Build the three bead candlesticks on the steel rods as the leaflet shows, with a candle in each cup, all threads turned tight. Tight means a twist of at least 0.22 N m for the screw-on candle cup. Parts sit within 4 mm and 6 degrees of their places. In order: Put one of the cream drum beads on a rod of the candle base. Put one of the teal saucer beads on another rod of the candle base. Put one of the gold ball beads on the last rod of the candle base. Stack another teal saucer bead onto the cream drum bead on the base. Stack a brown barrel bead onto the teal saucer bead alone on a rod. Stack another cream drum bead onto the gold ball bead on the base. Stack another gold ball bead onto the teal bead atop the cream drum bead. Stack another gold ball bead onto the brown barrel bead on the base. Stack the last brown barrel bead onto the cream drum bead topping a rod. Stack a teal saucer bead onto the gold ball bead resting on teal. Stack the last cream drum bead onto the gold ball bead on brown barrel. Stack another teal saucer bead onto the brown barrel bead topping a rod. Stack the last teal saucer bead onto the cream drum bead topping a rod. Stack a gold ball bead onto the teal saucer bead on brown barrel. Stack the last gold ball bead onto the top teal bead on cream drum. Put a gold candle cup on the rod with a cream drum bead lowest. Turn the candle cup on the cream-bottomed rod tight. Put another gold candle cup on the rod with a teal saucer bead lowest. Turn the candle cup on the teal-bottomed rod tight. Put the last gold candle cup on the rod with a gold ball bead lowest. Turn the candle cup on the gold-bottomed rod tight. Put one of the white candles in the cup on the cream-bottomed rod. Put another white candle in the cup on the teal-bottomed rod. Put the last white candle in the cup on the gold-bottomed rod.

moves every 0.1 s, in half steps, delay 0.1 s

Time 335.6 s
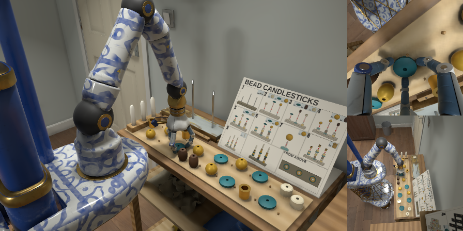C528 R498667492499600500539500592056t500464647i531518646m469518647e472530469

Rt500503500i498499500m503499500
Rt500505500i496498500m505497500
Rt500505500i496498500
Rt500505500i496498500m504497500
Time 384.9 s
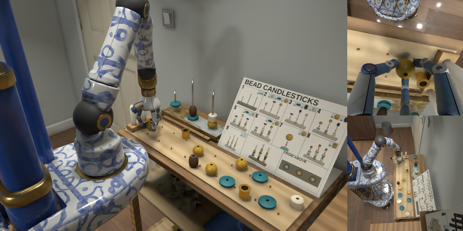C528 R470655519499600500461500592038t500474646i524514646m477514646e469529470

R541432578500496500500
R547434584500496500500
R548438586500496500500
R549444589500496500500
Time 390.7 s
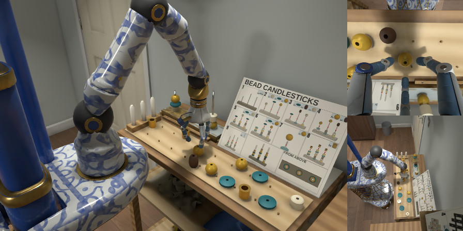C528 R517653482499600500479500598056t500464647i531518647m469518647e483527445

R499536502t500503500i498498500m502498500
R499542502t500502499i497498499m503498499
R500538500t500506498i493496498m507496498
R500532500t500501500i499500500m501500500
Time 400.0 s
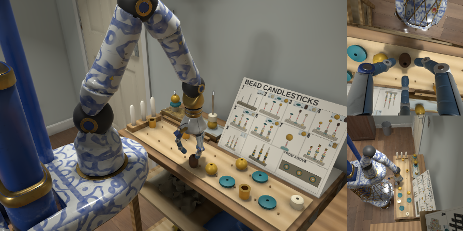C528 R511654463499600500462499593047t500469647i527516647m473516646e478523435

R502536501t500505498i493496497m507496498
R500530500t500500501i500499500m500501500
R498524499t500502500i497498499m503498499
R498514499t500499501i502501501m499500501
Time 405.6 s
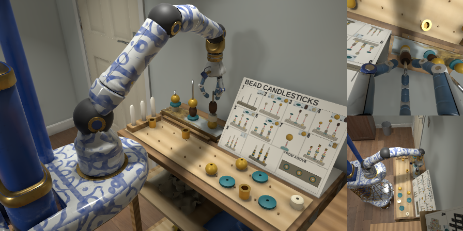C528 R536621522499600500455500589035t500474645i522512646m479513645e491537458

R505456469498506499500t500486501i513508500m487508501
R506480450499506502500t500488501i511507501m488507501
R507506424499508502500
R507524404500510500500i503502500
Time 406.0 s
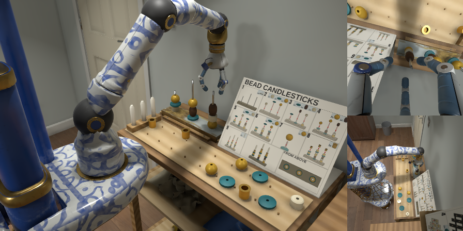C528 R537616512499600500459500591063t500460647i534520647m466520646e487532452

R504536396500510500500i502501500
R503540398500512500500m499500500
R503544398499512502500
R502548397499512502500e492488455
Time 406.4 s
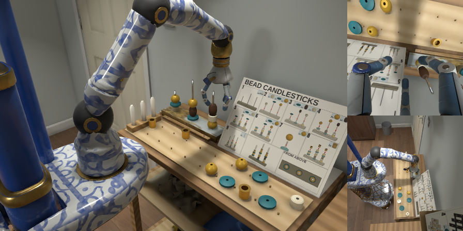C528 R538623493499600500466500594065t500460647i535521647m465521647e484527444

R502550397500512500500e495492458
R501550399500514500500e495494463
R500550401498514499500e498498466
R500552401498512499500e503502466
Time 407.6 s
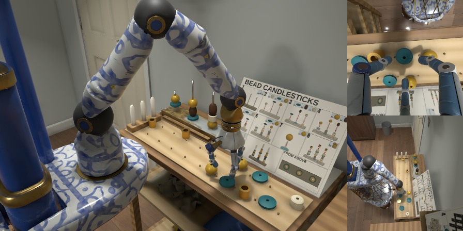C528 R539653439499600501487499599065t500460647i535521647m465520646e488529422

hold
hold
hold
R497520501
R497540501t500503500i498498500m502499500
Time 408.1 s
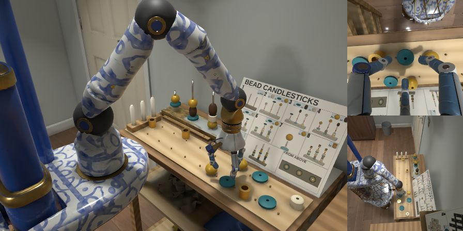C528 R539654439499600501487499599065t500460647i535521647m465520646e489530422

R499548502t500503499i497498499m503498499
R500544500498502499500t500506498i492495498m508495498
R498538499t500501500i499500500m500500501
R498530499t500503500i497498500m503498500
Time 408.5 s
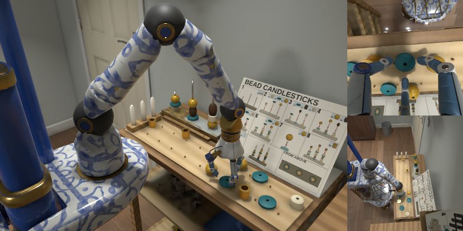C528 R538662439499600500487499599058t500463646i532518646m468519646e494534422

R500516500t500499501i502501501m498501501
hold
hold
Rt500502500i498499500m502499500
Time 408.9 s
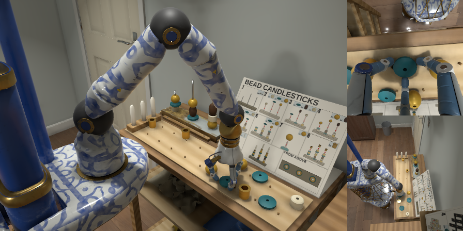C528 R538667439499600500488500599057t500464646i532518646m468518646e496536423

Rt500505500i496498500m504498500
hold
Rt500505500i496498500m504498500
Rt500501500i499500500m501500500
Rt500503499i496497499m504497499
Rt500506498i491495497m509495497
Rt500509497i488493496m512493496
R500496500i489494496
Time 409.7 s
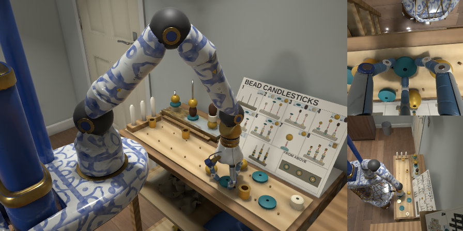C528 R538666439499600500488500599048t500469646i528516646m472516646e496536423

R500476500
R497454503
R490434513
R480426528
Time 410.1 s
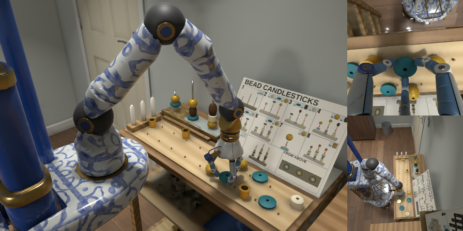C528 R537658440500600500488500599047t500469646i528516646m472516646e490531423

R466428550
R453436568502502501500
R444448582
R442460588499502502500
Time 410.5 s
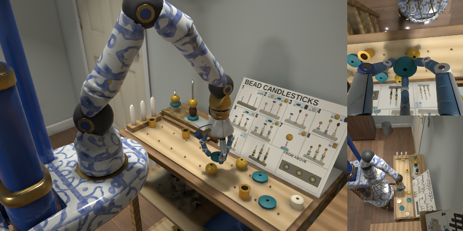C528 R530646451500600500489500599047t500469646i528516646m472516646e481524427

R444472593499502502500
R444478597
R447480599502502501500
R449482600
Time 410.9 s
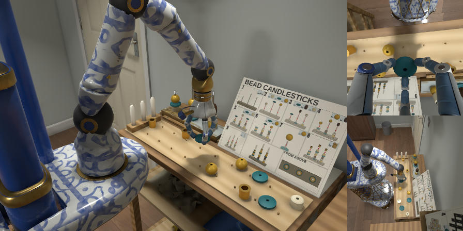C528 R517639472500600499490501599047t500469646i528516646m472516646e471520437

R451486601501502503500
R453488602
R455490602502502501500
R458488604
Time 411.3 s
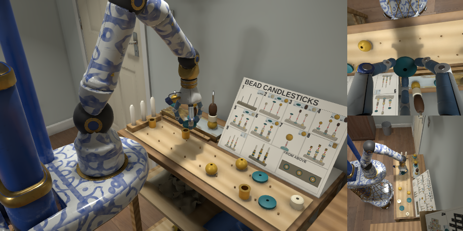C528 R508637491499600499491501600047t500469646i528516646m472516646e470520443

R460490605502502501500
R464490607502502501500
R467490608502502501500
R469488609502502501500
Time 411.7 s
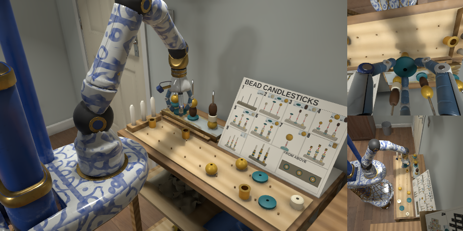C528 R500635513499600499493501600047t500469646i528516646m472516646e472523452

R474488609e521532558
R480488610501502498500e520538562
R484488610
R488486611503502499500
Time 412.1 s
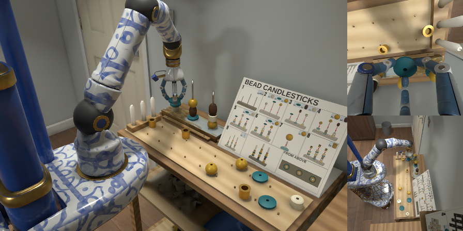C528 R494632536499600499494501600047t500469646i528516646m472516646e476530465

R497486611
R503488607502502501500
R509494595
R512500574
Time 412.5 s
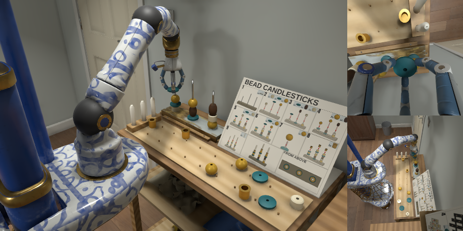C528 R493630558498600498495501600047t500469646i528516646m472516646e478542481

R512506545
R508510521
hold
hold
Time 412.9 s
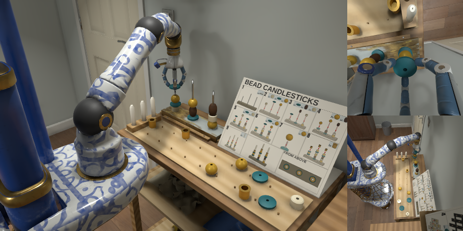C528 R495631567499600499495501600047t500469646i528516646m472516646e478551490

R500500500
hold
R500502500501500498500
R501510498
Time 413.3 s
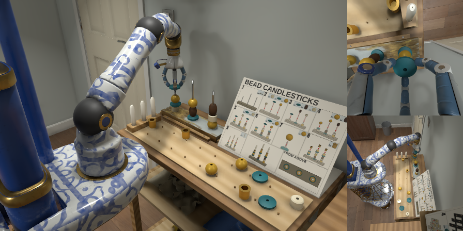C528 R495631567499600499495501600047t500469646i528516646m472516646e478551490

R501520498
R502526501
R500528500
R500528500
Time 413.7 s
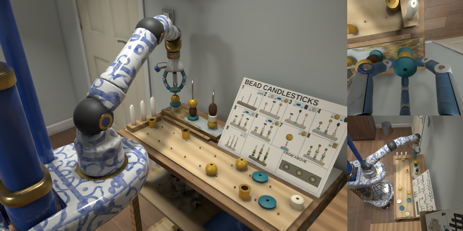C528 R495636567500600499495500600047t500469646i528516646m472516646e478552490

R501526498
R500516500
R500506500
hold
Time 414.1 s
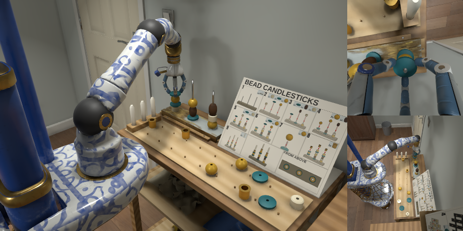C528 R496640567500600500495500600047t500469646i528516646m472516646e479554491

hold
R500498500t500504499i495497499m506497499
R501494498t500501500i499500500m501500500
R498476495t500499500i501500500m499500500
R498458486i499500500m500500499
R495446458500498500500i499499500m501499500
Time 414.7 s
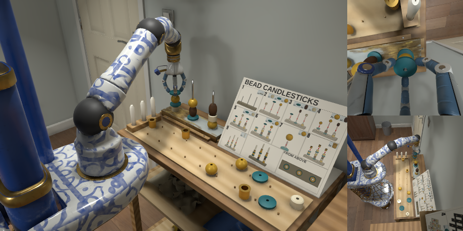C528 R495637566500600500495500600050t500468646i529517646m471517647e478552490

R493446429
R495450405500496500500
R501460394500496500500
R506468388499494502500t500499500i500501500
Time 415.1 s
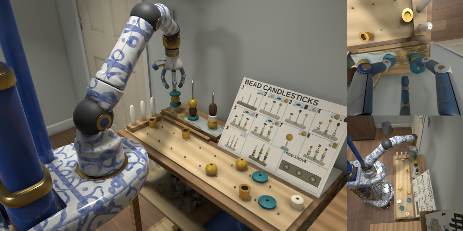C528 R495627551500600501493499600048t500468646i528516646m472516647e477539478

R511476386497494501500
R516482386497494501500i501501500m499501500
R523488385497494501500
R529492386497494501500
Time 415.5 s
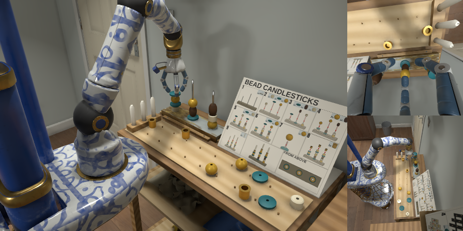C528 R497622528501600501489499599050t500467646i528517647m472516647e472526460

R533496387497494501500
R536500389497494501500
R540502391497494501500
R546506391497494501500
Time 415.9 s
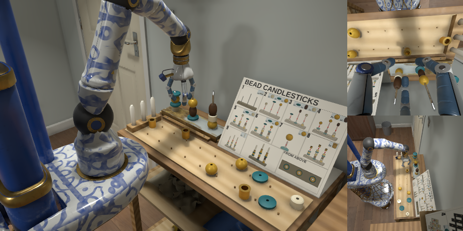C528 R504622505500600501485499599051t500467646i529517647m471517647e465519447

R549510395499494502500
R553512396499494502500
R556514398498492499500
R559516402498492499500e520504472
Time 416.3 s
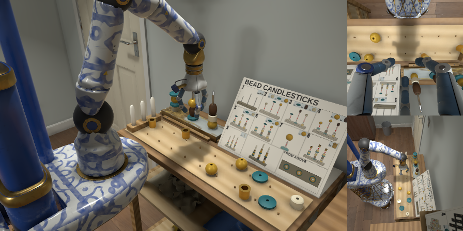C528 R516624480500600501479499598051t500467646i529517647m471517647e463517438

R561520403498494499500
R565520407498494499500
R566522410498494499500
R570524411498494499500
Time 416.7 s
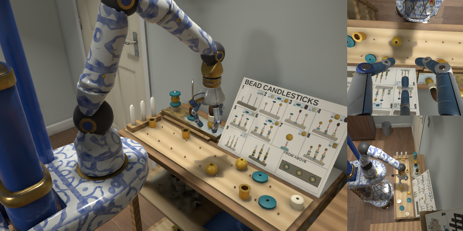C528 R530628461499600501475499597051t500467646i529517647m471517647e470519432

R574528413498494499500
R576528416498494499500
R577530419498494499500
R578532422499494497500
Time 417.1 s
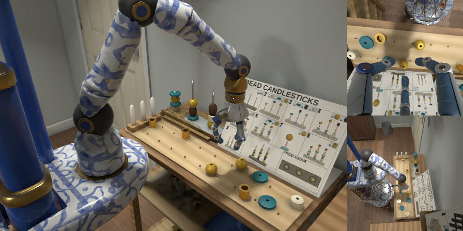C528 R543633445499600501471499596051t500467646i529517647m471517647e479523427

R581534425499494497500
R582534428499494497500
R586536430
R587538432499496497500
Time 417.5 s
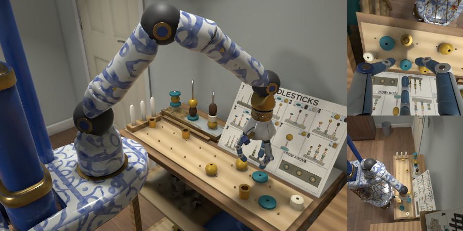C528 R563641428499600501466499594051t500467646i529517647m471517647e495536418

R587540437499494497500
R587540441
R584540447499496497500
R569536461
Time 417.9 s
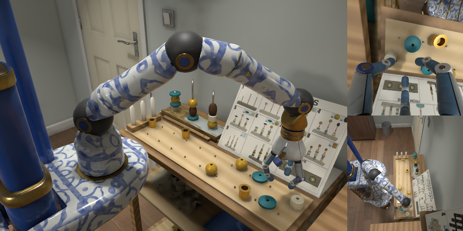C528 R578649416499600501464499593051t500467646i529517647m471517647e504547414

R547528475
R524514491
R509504500
hold
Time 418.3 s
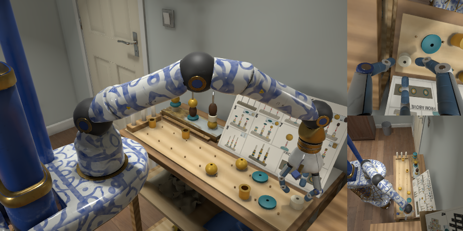C528 R587654412499600501463499593051t500467646i529517647m471517647e512560412

R502500501500500500500
hold
hold
R499498502
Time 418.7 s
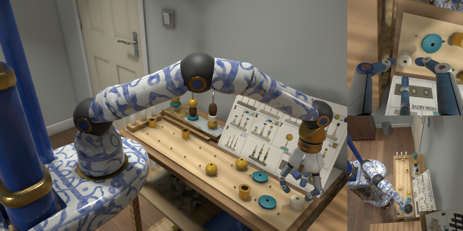C528 R587654412499600501462499593051t500467646i529517647m471517647e512560412

hold
R500508500
R502524501
R502536501t500504500i496497500m504498500
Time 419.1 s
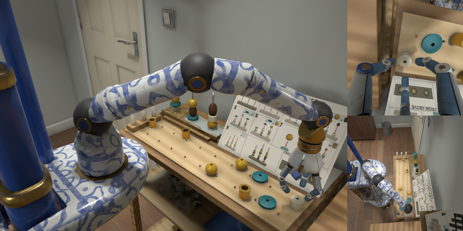C528 R587656412500600501462499593051t500467646i529517647m471517647e512561412

R500540500
R500534500t500500501i499499500m501499500
R500530500t500503499i495497498m506497498
R500520500t500501500i499500500m501499500
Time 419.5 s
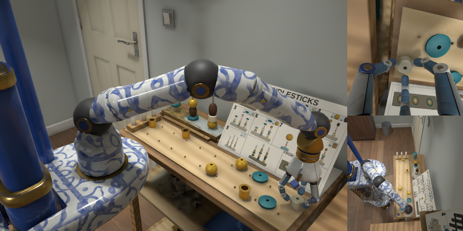C528 R587663412499600501462499593044t500469647i526515647m474515647e514564412

Rt500503499i496498499m504498499
Rt500505499i494497498m506496498
Rt500501501i500500501m501499501
Rt500503501i498499501m502499501
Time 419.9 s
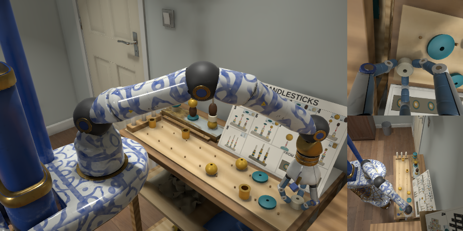C528 R587664412499600501463499593035t500473646i521512645m479512645e514565412

Rt500501500i499500500m501500500
Rt500506498i493496497m507496497
R499498502t500507497i491495496m509494496
R497484503
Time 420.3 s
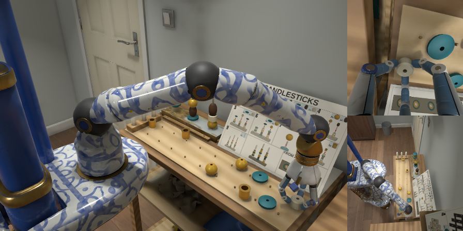C528 R587664412499600501463499593033t500475646i521512645m479512646e514565412

R493468510500498500500t500507498i492495497m509495497
R478460529i492495497
R463460551
R452458570t500507497i491495497e468434522
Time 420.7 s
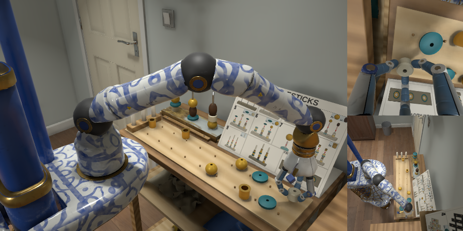C528 R584658416500600501462499592032t500475646i521512645m480512646e512560413

R446456583500498500500t500508497i491494497m509494496e463434527
R442454588
R441456589
R443456590501498503500
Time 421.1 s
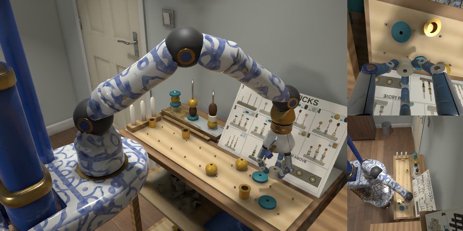C528 R571648435501600500461500592032t500475646i521512646m480512646e502543421

R444456591
R444458591501498503500
R446458592
R445458594499496502500
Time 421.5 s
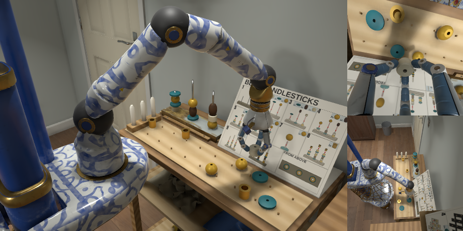C528 R559640454500600500460500592032t500475646i521512646m480512646e494534429

R447458595
R448458593
R448460593502498501500
R450460594
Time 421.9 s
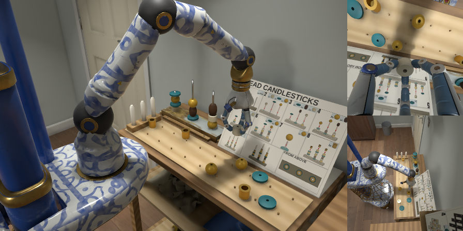C528 R549632471500600500459500591032t500475646i521512646m480512646e489530435

R452460594
R452460594499498502500
R451460596
R454462595502498501500
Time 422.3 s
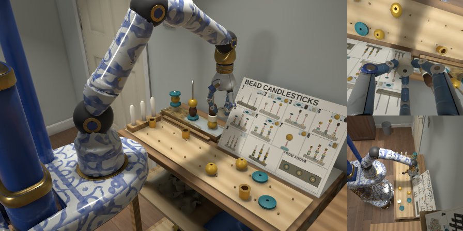C528 R539624490500600499457500590032t500475646i521512646m480512646e483526442

R455462596502498501500
R455462596
R454462598500496500500i490493495
R456464599
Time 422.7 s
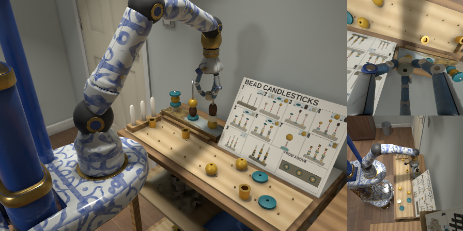C528 R529615510499600500456500590032t500475646i521512646m480511646e480527450

R458466600
R460470600
R461472599502498501500
R468480589
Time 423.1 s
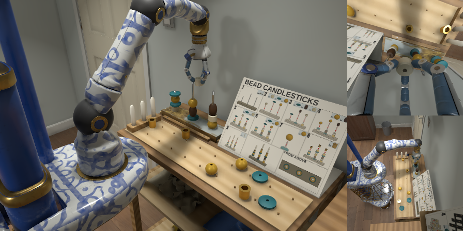C528 R520609531499600499455500589032t500475646i520512646m480511646e480530461

R475488572
R485498546
R494506523
R498506508
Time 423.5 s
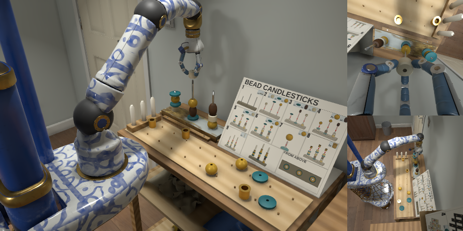C528 R516607544499600499454500589032t500475646i520512646m480511646e481536471

R499502502
hold
hold
R500512500i491492495
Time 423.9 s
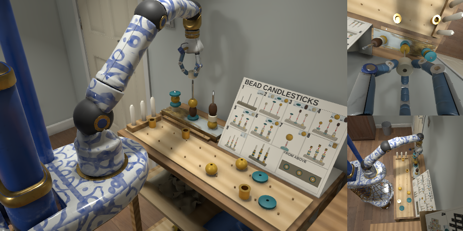C528 R515607545499600500454500589032t500475646i520512646m480511646e481537472

R502522501501500498500
R502530501
R500532500
R500550500
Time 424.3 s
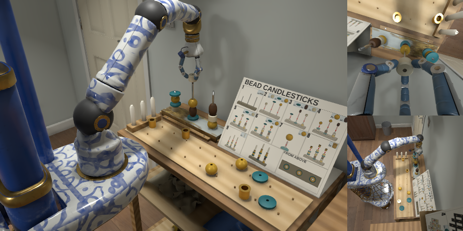C528 R516612545500600500454500589032t500475646i521512646m480511646e481537472

R500566500
R501576498
R500574500
R500558500
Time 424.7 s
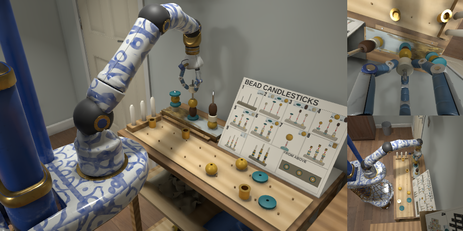C528 R516626545500600500454500589032t500475646i521512646m480511646e483540473

R500538500e514514504
R500518500
hold
R498500499
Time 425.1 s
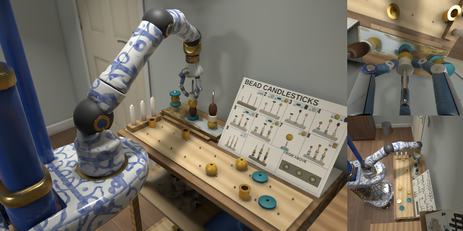C528 R516633545500600500454500589032t500475646i521512646m480511646e486543474

hold
hold
R500498500t500506498i493494497m506497498
R500492500t500502499i498498499m502499499
